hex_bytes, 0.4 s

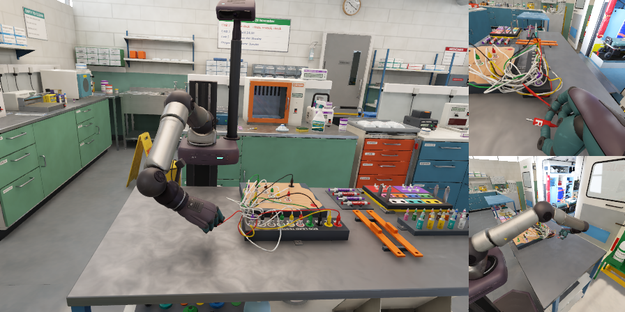R -49 457 758, 19 85 50, 95 -4 -30, 1, tips 17 34 107, 19 55 108, 6 45 63, -10 43 55, -22 41 52. Base. Camera 506, 1 30 95, 100 -5 0

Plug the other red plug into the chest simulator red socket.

7CAABD66B64A7F8AE0FE7800800800800800800800800800800800800800800800800800800
